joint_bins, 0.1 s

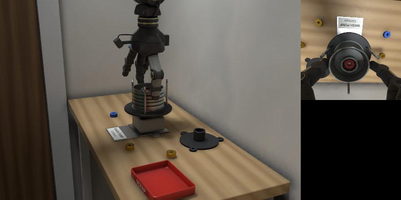R joints 12 23 6 116 0 40 -81, 627 -58 141, 1 4 -100, 26 96 4, 91, tips 0 -62 176, 30 124 157, 0 53 178, -30 124 157. Torso joints 517. Camera 51 -839 409, 57 76 -31, 80 -60 0

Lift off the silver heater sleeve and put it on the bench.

128 128 128 128 128 128 128 124 128 130 128 128 128 128 128 126 128 128 128 128 128
